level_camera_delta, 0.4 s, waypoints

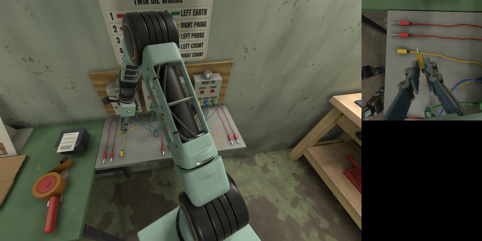R -288 628 509, -28 95 -14, -45 0 89, 12. Camera 749, 0 74 67, 100 0 0

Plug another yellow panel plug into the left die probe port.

R487480519499575499488
